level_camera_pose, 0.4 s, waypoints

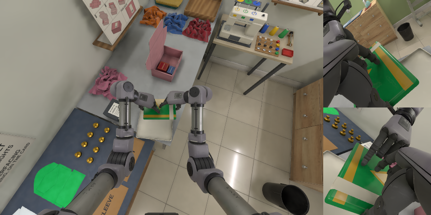R 42 703 277, -25 97 -1, -96 -24 15, 58, tips 15 -3 124, 25 96 125, 5 44 74, -11 40 66, -27 38 60. L -63 706 260, 18 98 -3, -97 18 16, 59, tips 15 4 124, 25 -96 126, 5 -44 74, -11 -40 66, -27 -37 60. Base. Head 0 69. Camera 1654, 0 93 36, 100 0 0
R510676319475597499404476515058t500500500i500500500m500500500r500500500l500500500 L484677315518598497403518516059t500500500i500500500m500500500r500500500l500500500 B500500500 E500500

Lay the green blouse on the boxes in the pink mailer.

R510676319474597499404475515042t503517502m500500499r500500501l500499500 L485676315518598497403518516044t500488501i499510501m500500497r500500497l500500497 B506484512 E499500
